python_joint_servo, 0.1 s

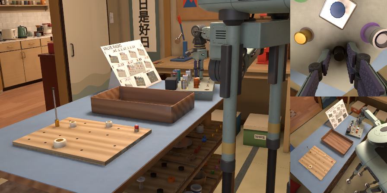R joints 77 98 -84 78 -83 98 -65, 697 -361 77, 0 0 -100, 92 -38 0, 29. Torso joints 618. Base. Camera -557 1004 439, 77 -59 -25, -62 -78 -4
arm.servo_j([1.347, 1.714, -1.464, 1.369, -1.452, 1.703, -1.142])
arm.gripper.move(0.029)
torso.move(0.618)
base.move(0.000, 0.000, 0.000)

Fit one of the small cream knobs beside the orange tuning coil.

arm.servo_j([1.340, 1.756, -1.433, 1.367, -1.417, 1.741, -1.127])
